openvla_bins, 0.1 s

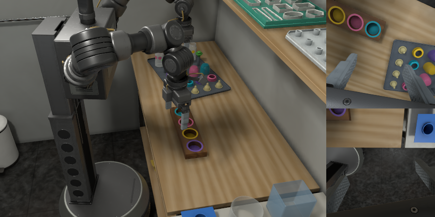R 44 23 1087, 0 79 61, 41 56 -72, 110. L 89 -272 1495, -1 80 60, -31 -58 75, 76. Base. Camera 1855, 1 -80 -61

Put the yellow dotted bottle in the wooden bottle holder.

128 128 128 128 128 128 255 129 124 133 128 125 126 176 128 128 128
